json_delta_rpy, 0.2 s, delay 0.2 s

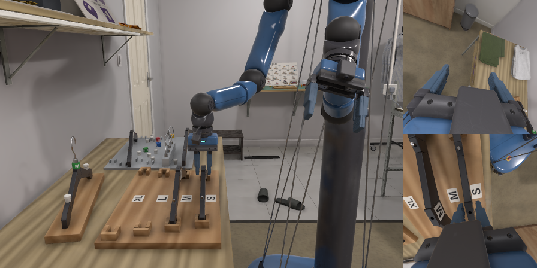R 495 97 125, 0 0 -100, -96 29 0, 28. L 335 539 379, 40 50 -77, 91 -31 27, 94. Base. Camera 767 1115 528, -25 -94 -25, -97 26 -2

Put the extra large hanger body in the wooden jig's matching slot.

{"right": {"position": {"x": -0.4, "y": -5.8, "z": 19.9}}}
